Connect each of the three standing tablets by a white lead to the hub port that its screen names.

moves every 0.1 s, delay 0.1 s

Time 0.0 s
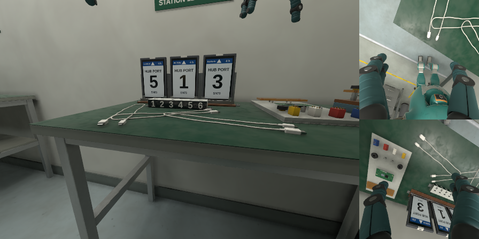C515 R557455345501600501403501477126t500425646i512574647m488574647e602422292 L441459316500600501597500523126t500575645i512426647m488426647e394418260

hold
B501498495
B502493482
B504486465
B505480450
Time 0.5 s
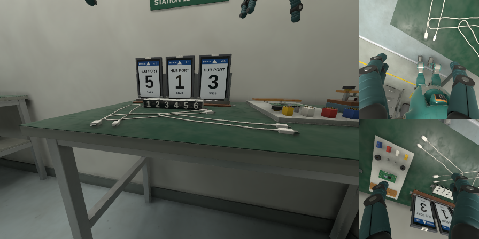C515 R561455349501600501402501478126t500425646i512574647m488574647e604423295 L445459321501600501598499522126t500575645i512426647m488426647e396419265

B506476439
B506474434
B506474435
B506477441
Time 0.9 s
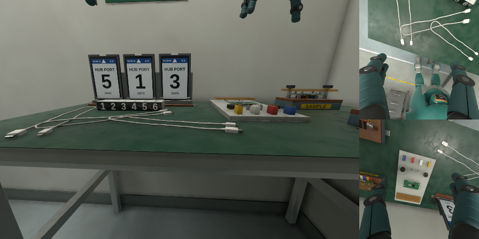C515 R560455347501600501402501479126t500425646i512574647m488574647e601423294 L444459320500600500598500521126t500575645i512426647m488426647e393419262

B505482453
B504487467
B502494484
hold
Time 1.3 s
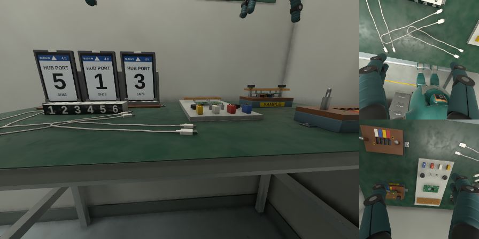C515 R561459350500600501403500477126t500425646i512574647m488574647e605426296 L445462321500600500597500523126t500575645i512426647m488426647e396422265

hold
hold
hold
hold
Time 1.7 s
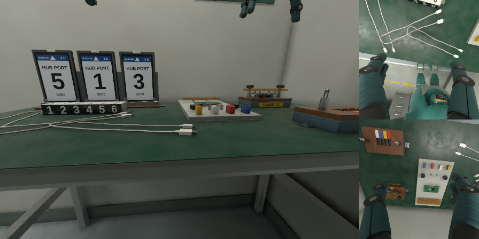C515 R559458350501600501403501477126t500425646i512574647m488574647e605426297 L444462320500600501597500523126t500575645i512426647m488426647e397422265

hold
hold
hold
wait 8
L494504497501500500500t500493500i500507500m500507500
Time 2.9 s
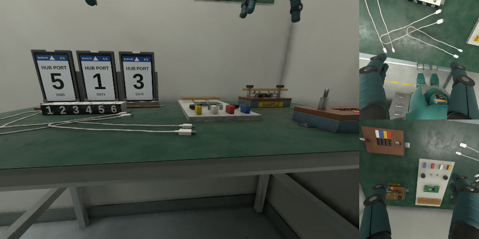C515 R559458350501600501403501477126t500425646i512574647m488574647e605426296 L444462320500600501597500523126t500575645i512426647m488426647e397422265

L488508494503500500500t500488500i500512500m500512500
L482513491504500499500t500489500i500511500m500511500
L478516489504500499500t500491500i500511500m500511500
L476518488503500500500t500493500i500511500m500511500
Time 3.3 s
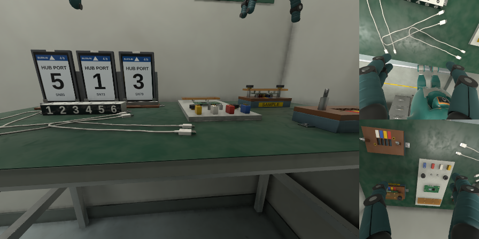C515 R559458350500600501403501477126t500425646i512574647m488574647e605426296 L440466318501600504597498523111t500564646i512437647m488437647e391424261

L477518488502499500500t500494500i500511500m500511500
L477518489502498499500t500494500i500511500m500511500
L476519489502497499500t500494500i500511498m500511498
L477519489502497499500t500493499i500511493m500511493
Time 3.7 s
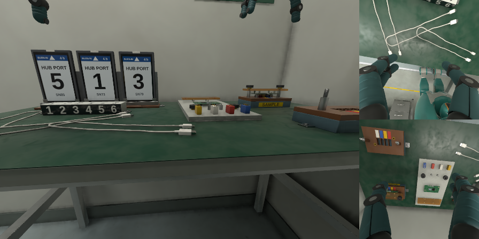C515 R560458350500600501403501477126t500425646i512574647m488574647e605426296 L429474313502600508597496525090t500556646i512450647m488450647e382430252

L478519488502496499500t500492500i500512488m500512488e485509476
L478519489501496499500t500491498i500512486m500512486
L478520489501495500500t500491494i500511490m500511490
L478521490500495500500t500491491i500510495m500510495
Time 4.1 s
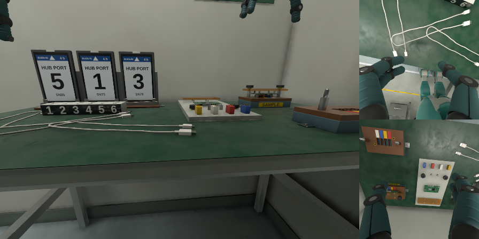C515 R559458350500600501403501477126t500425646i512574647m488574647e605426296 L420482309503599511595494530065t500547645i512466636m488466636e375435242

L479520490500495499500t500490488i500510499m500510499
L479521490499495499500t500489489i500505500m500505500
L480522490499495500500t500491493i500505500m500505500
L480524491498494500500t500493497
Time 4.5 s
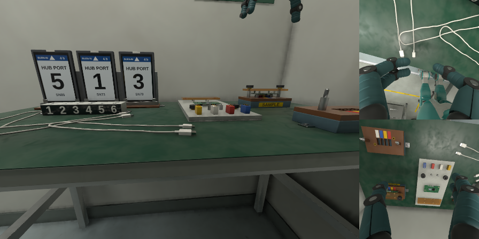C515 R559459350500600501403501477126t500425646i512574647m488574647e605426296 L410491304503599511593493537040t500534633i512477631m488477631e370440234

L481524491498494500500t500494499
L483525492497495500500t500495500
L485526493496496501500t500496499
L486527494495496501500t500494498i500504498m500504498
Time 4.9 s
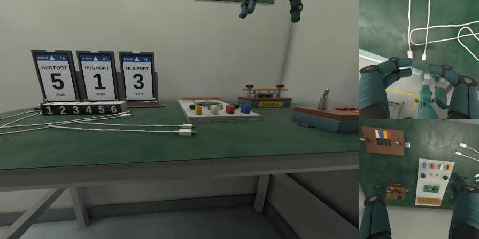C515 R559458350500600501403501477126t500425646i512574647m488574647e605426296 L402502301502600508589494545029t500525629i512480631m488480631e368443229

L488527495495496500500t500499500i500501500m500501500
L492522496495497500500t500496499i500504499m500504499
L496515498496498501500t500500501i500498501m500498501
L499508500
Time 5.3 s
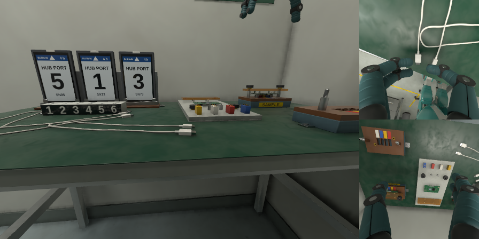C515 R559458350501600501403501477126t500425646i512574647m488574647e605426296 L397513298501600501587498550023t500522629i512482630m488482630e368446229

L500502500499500500500
hold
L500500500
L500503500501500499500
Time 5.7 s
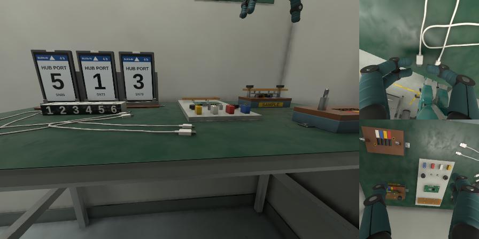C515 R559459350501600501403501477126t500425646i512574647m488574647e605426296 L397515298501600498586500550025t500521629i512480631m488480631e368446231

L501516500503500495500
L502528499505500492500
L501526499504500494500
L500517499e500500499
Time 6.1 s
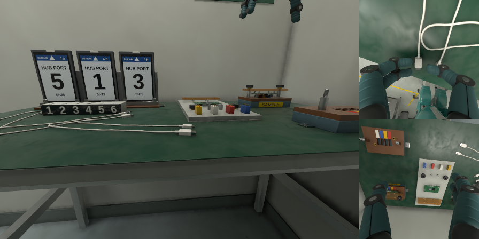C515 R559459350500600501403501477126t500425646i512574647m488574647e605426296 L397521298507600502586493550025t500521629i512480631m488480631e367448228

L499510499
L498505499
L493503497498502502500
L490503495497504505500
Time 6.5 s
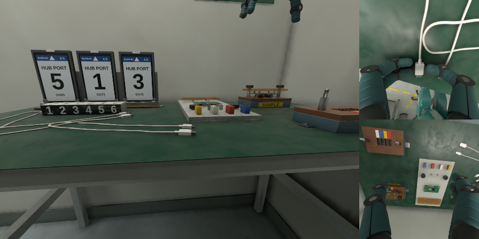C515 R560459350500600501403501477126t500425646i512574647m488574647e605426296 L397526298509600504586490550024t500521629i512481630m488480630e367448228

L493503496497504506500i500498501
L498504498497503505500m500498501
L501505500498502503500i500497502
L502507501i500496502
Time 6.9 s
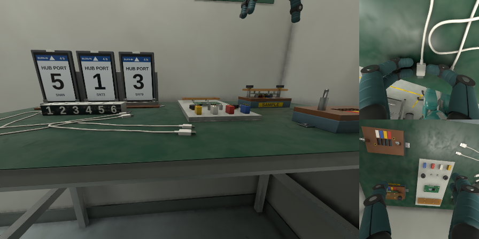C515 R560459350500600501403501477126t500425646i512574647m488574647e605426296 L394527297502600500589498546023t500521629i512481629m488481630e367448230

L501508500t500501501m500497501
Lm500498502
Lt500502502i500497503
L500507500t500502503m500498503
Li500497504
L501504501t500503503
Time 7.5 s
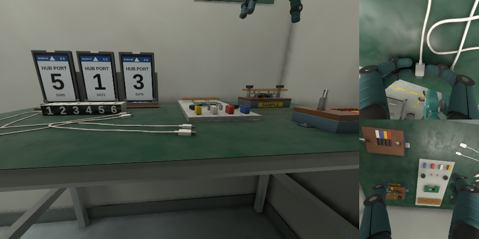C515 R560459350500600501403501477126t500425646i512574647m488574647e605426297 L395527297501600499589500545024t500520628i512480629m488479629e367448231

L501502503m500498503
L500504503t500504503
L500506502t500497501i500503502m500503501
Lt500495500i500505500m500505500
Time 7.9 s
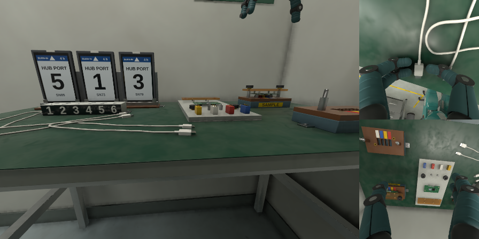C515 R560459350500600501403501477126t500425646i512574647m488574647e605426297 L395526297501600499589500545026t500521630i512478631m488478631e367448232

Lm500506500
Lt500497500i500505500m500505500
Lt500498500i500505500m500505500
L499506499499500500500m500505500
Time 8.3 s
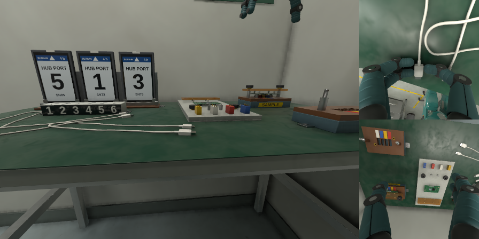C515 R559459350500600501403501477126t500425646i512574647m488574647e605426296 L395527298501600500589499545016t500517629i512484630m488484630e367448232

Lt500503501i500504501m500500501
Lt500503501i500504501
Li500504501m500498501
Li500504501
Li500504501
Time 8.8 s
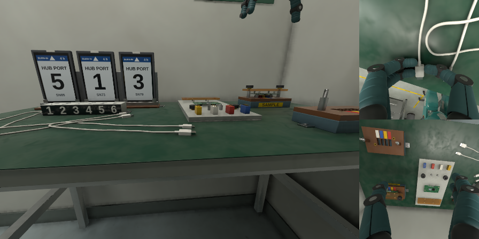C515 R559459350500600501403501477126t500425646i512574647m488574647e605426297 L395527298501600499589500545013t500518628i512489629m488486630e367448232

hold
Li500504501
Lt500496499i500502499m500502499
Lt500486494i500509496m500510496
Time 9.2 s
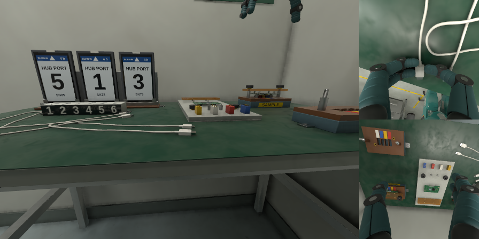C515 R559459350500600501403501477126t500425646i512574647m488574647e605426297 L395527298501600499589500545012t500518628i512492629m488486629e367448232

Lt500479487i500515491m500517491
Lt500478486i500517490m500518490
L500501500m500519490
L500497499t500478485
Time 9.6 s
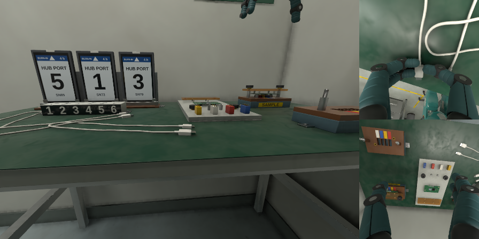C515 R559459350500600501403501477126t500425646i512574647m488574647e605426296 L395527298501600499589500545008t500515628i512493629m488486629e367448232

L500493499t500478484i500518489m500520489
L500488500t500477484m500521488
L500485500
L500485500
